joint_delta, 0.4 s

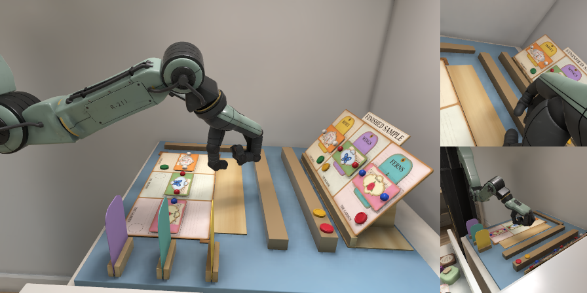R joints 21 19 97 20 -83 -30, 662 -124 87, 2 1 -100, 98 22 3, 13, tips 22 33 129, 23 79 131, 8 52 89, -13 48 80. Torso joints 616. Camera 440 -684 378, 30 88 -37, 95 -31 4

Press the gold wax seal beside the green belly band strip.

R553618307531556424499t500500500i500500500m500500500r500500500
